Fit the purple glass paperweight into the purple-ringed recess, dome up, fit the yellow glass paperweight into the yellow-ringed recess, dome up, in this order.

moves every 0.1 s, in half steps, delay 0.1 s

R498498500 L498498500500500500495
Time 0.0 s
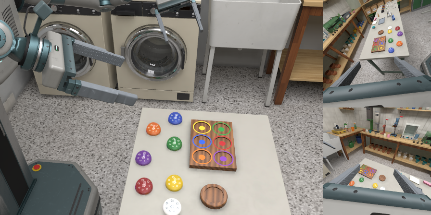C540 R484599394583549526527506404128e393618320 L524645533528560425405526486128e435640615

L494502492
L489508476500498502492
L480518453500496502500
L471528429500494504492
L464536407500494506500
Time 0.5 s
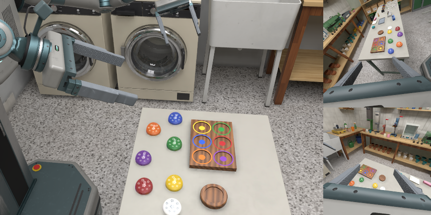C540 R484599394583549526527506404128e393618320 L523647528528560425405526484106e435641614

L458542392498492508493
L456546386498490508500
L454546382498490508492
L452548382498490510500
L453546380498490510492
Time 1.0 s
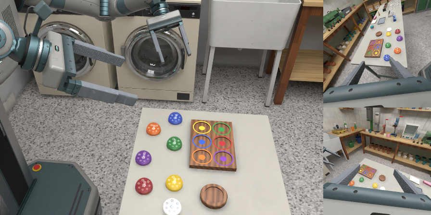C540 R484599394583549526527506404128e394618320 L515656506530561427405520478092e436649608

L453548380498488510500
L454546382500488510492
L454548382500488510500
L454546382500488510500
L452546382498488510500e499584380
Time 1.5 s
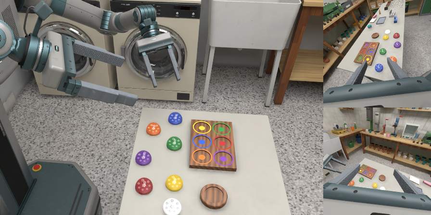C540 R484599394583549526527506404128e394618320 L507667482531563429405513470076e440660594

L454546382498488510500e478606349
L452548382498490510500e457620324
L454546382498488508500e441614310
L454544382500488508500e428602301
L454542382500488508500e416586297
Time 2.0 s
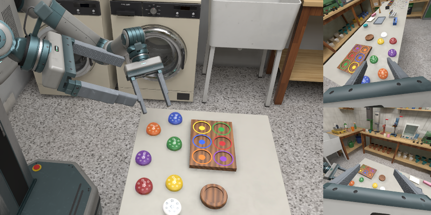C540 R484599394583549526527506404128e393618320 L498677457532564430407506463076e436680564

L454540384500490508500e406566298
L454538388500490508500e395548304
L460532402500492506500e408530336
L467524421500494504500
L476518445
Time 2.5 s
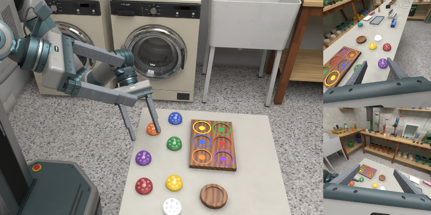C540 R484599394583549526527506404128e394618320 L490684434533565432410500457076e418693525

L485510465
L491506482
hold
hold
hold
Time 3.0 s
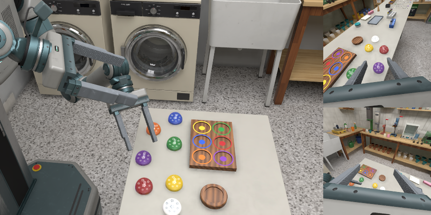C540 R484599394583549526527506404128e394618320 L487687428533565432410500456076e413694517

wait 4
L498496504
hold
L498496504
L498496504
hold
hold
L498500502
L500510498
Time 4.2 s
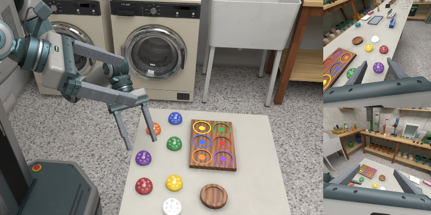C540 R484599394583549526527506404128e394618320 L487686428533565432410500456076e413694517

L500524496
L502540494
L502552492500500500500
L500552496
L500544498e488506512
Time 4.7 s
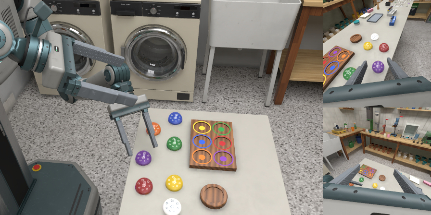C540 R484599394583549526527506404128e394618320 L488693427533566432410500456076e411695517

L498530500
L498518502500500500500
L498508502
hold
hold
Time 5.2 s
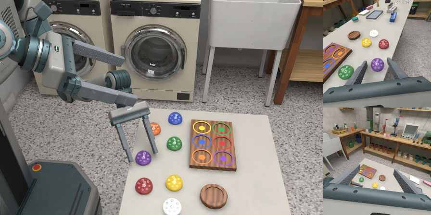C540 R484599394583549526527506404128e394618320 L488699426533566432410500456076e408696519

L498498502500500500460
L498498502500500500460
L498498502500500500460
L500498502500500500460
L500498502500500500490
L500498502500500500490
L498498502500500500490
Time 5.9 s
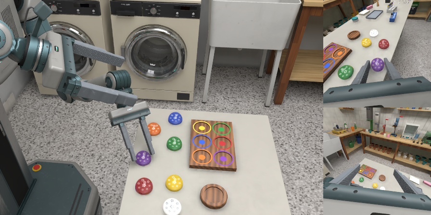C540 R484599394583549526527506404128e394618320 L488699426533566432410500457053e408696519

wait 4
L502480502
L508460500
L528432499
L550418500
L580426499e589452479
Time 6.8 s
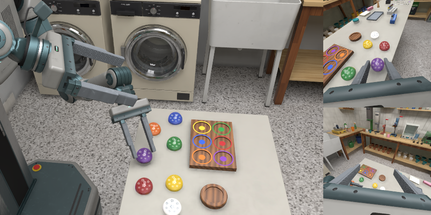C540 R484599394583549526527506404128e394618320 L489694426533566432410500456053e411695517

L606444500e599446484
R498498504 L626466497e599442488
L634480497498500498500e592438490
L638490497e588434489
L640492499e586428489
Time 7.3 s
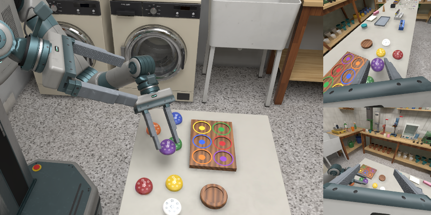C540 R484599394583549526527506404128e394618320 L511684426532566432410499457053e430684514

L640494499e587422485
L638496499e587414483
L634502499e583408481
L626510499e577404479
L602520500e559418480
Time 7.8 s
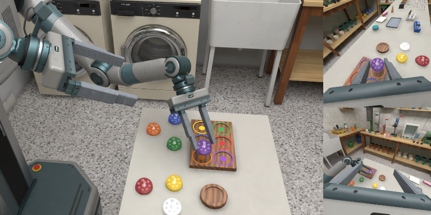C540 R484599394583549526527506404128e394618320 L539684425532566432409499457053e448668511

L572530503e541438484
L540532504e520464489
L518528503e508482494
L504520502500498498500
L500512502
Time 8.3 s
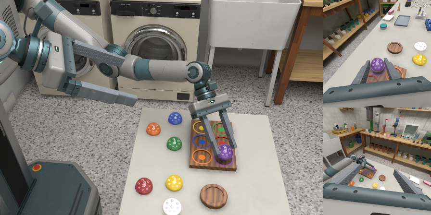C540 R484599394583549526527506404128e394618320 L554690425532566432410500457053e456657509

hold
hold
hold
hold
L496500504
L494504506
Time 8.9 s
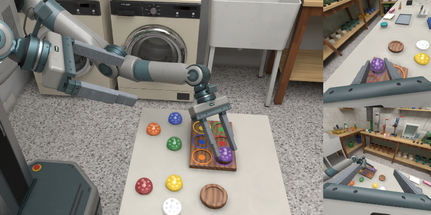C540 R484599394583549526527506404128e394618320 L554692425533566432410500456053e456657509

L494508506
L496510506
L498512504
L498512504
L498512502
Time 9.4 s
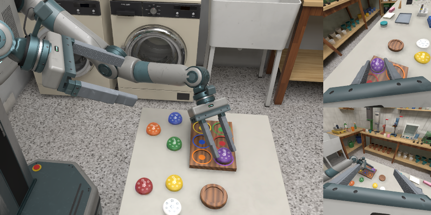C540 R484599394583549526527506404128e394618320 L554694425533566432410500456053e455658509

L496510502
hold
hold
hold
L498502502500500500512
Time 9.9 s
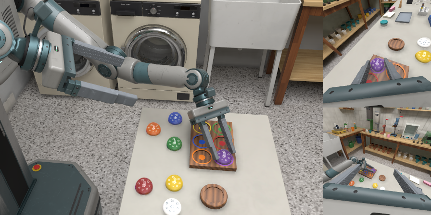C540 R484599394583549526527506404128e394618320 L554696425533565432410500456053e455659509

hold
hold
hold
L496486506
L494468510
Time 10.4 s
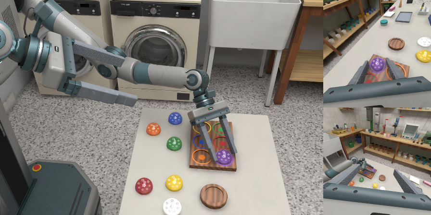C540 R484599394583549526527506404128e394618320 L554696425533565432410500456065e455659509

L480448507
L460426500500502500500
L433424483500504500500
L407442462500506500500
L388466444500506502504e455542478
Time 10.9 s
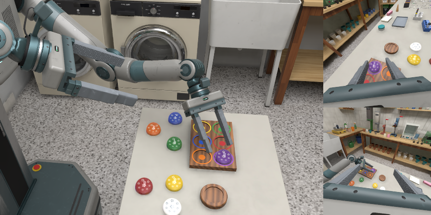C540 R484599394583549526527506404128e394618320 L547685424533565432410501457065e453662510

L377486431500508502500e447544472
L375496429500508502503e443544470
L376506433500508500500e439542468
L390510440500506500503e447538478
L408514452e466528495
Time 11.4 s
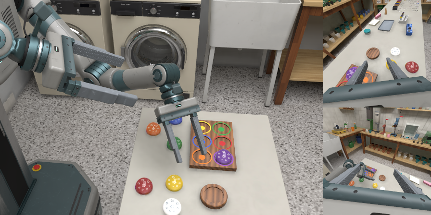C540 R484599394583549526527506404128e394618320 L523683410529566431408500461075e442671505

L433514467500504502500e482518507
L455512480e490512508
L474506491
hold
hold
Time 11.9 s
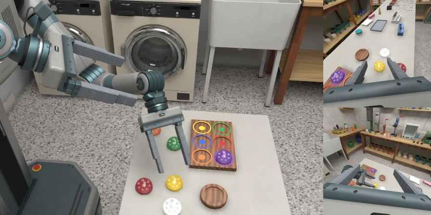C540 R484599394583549526527506404128e394618320 L512686404528566430407500463075e436676504

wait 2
L498498502
hold
L498508496
L498522490498500498500
L501540486
L501552486
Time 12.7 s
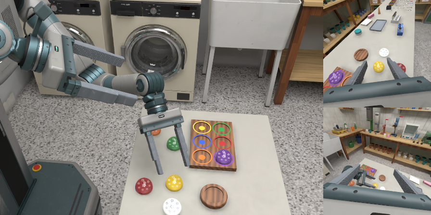C540 R484599394583549526527506404128e394618320 L512688403527566430407500463075e436676504

L500552490
L498544494
L498530498e500502506
L498518500e508498512
L500510502e510496512
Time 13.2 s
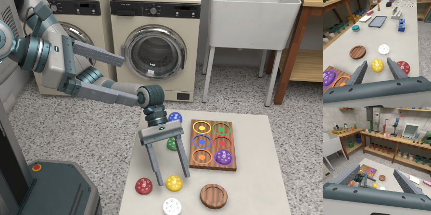C540 R484599394583549526527506404128e394618320 L512697401528565430407500463075e433678503

Le508496506
hold
L498498502500500500460
L498496502500500500460
L498496502500500500460
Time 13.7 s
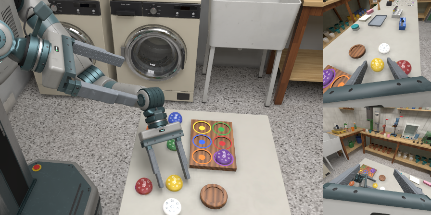C540 R484599394583549526527506404128e394618320 L512699401528565430407500463070e434678505

L498496502500500500490
L498496502500500500490
L498496502498500500490
hold
hold
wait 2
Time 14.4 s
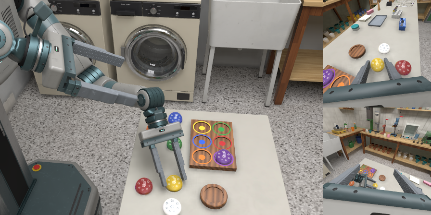C540 R484599394583549526527506404128e394618320 L512699401528565429407500463053e434678505

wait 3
L496496500
hold
hold
L500478506
L502460512
L511434526500496498500
L520420547500492500500
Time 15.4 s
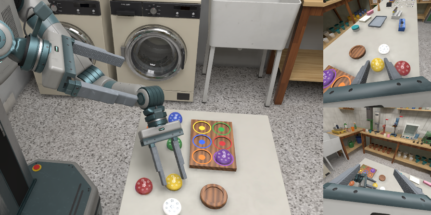C540 R484599394583549526527506404128e394618320 L512697401528565429407500463053e434678505

L535424575500488500500e529490533
L546442602500486500500e528496551
L556466618500482500500
L559482626500482500500e502514542
L559492628500480500500e496516540
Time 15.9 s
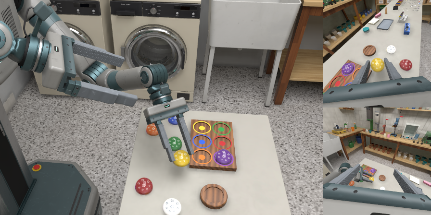C540 R484599394583549526527506404128e394618320 L520684416534565432410500456053e439677512

L559496630502480500500e491516528
L559498630502480498500e491514526
L559498630502482500500
L557504626500484500500
L554512618500488500500
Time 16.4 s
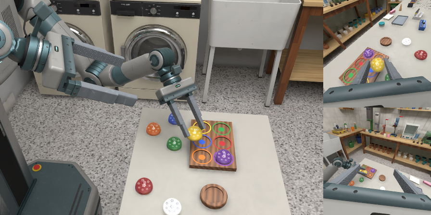C540 R484599394583549526527506404128e394618320 L532683442542566437417500444053e437680519

L540522594
L527532567
L515532539
L505528520500498498500
L502518508
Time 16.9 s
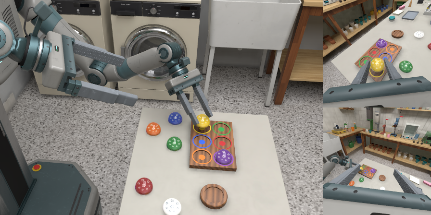C540 R484599394583549526527506404128e394618320 L540688460545566440420500440053e438682528

L500510504
hold
L498500502
hold
hold
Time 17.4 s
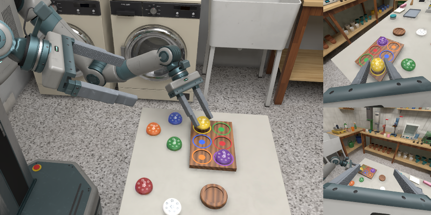C540 R484599394583549526527506404128e394618320 L540691461546566440420501440053e436683528

hold
L498500504
L498504508
L498510508
L498512506
L498514504
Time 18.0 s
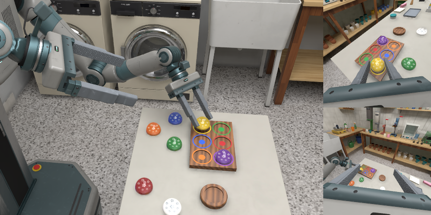C540 R484599394583549526527506404128e394618320 L540693461546565440420501440053e436683529

L498514504
L498514504
L498512502e502500506
hold
L498502502
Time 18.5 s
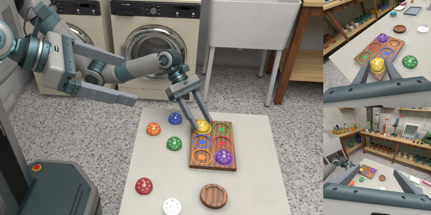C540 R484599394583549526527506404128e394618320 L540696461546565440420501440053e435684529

hold
hold
L498502502500500500512
hold
hold
hold
